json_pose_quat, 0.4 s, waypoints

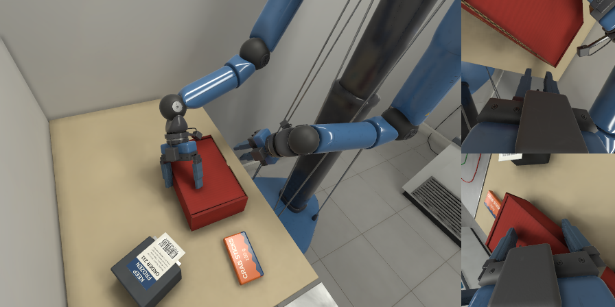R 600 0 939, 17 62 -77, 61 -67 -41, 94. L 402 6 989, 27 -65 -71, 27 -66 70, 28. Base. Camera 772 394 1559, -43 -51 -74, -84 53 12
{"right": {"position": [0.600, 0.000, 0.939], "rotation": [0.288, -0.896, -0.284, -0.184], "gripper": 0.094}, "left": {"position": [0.402, 0.006, 0.989], "rotation": [0.374, 0.907, 0.181, 0.076], "gripper": 0.028}, "base": [0.000, 0.000, 0.000]}

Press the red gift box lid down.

{"right": {"position": [0.597, -0.008, 0.967], "rotation": [0.277, -0.890, -0.306, -0.193], "gripper": 0.054}, "left": {"position": [0.434, 0.029, 1.002], "rotation": [0.434, 0.867, 0.217, 0.114]}}
